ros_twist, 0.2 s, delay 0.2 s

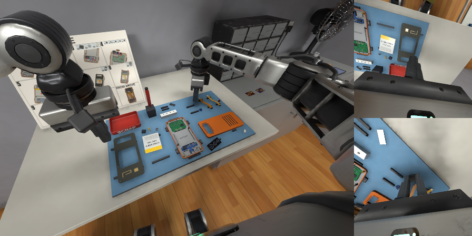R 548 -222 37, 0 0 -100, 91 -42 0, 16. L 338 105 140, 0 0 -100, -15 99 0, 0. Base. Head -15 47. Camera 117 -20 405, 65 -17 -74, -26 -97 0

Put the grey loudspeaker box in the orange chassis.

right_twist: {linear: {x: -0.231, y: 0.116, z: 0.039}, angular: {x: 0.01, y: 0.02, z: 0.57}}
right_gripper: {position: 0.011}
left_twist: {linear: {x: 0.000, y: 0.000, z: 0.000}, angular: {x: 0.00, y: 0.00, z: 0.00}}
left_gripper: {position: 0.000}
cmd_vel: {linear: {x: 0.000, y: 0.000}, angular: {z: 0.00}}
head: {pan: 0.00, tilt: 0.00}
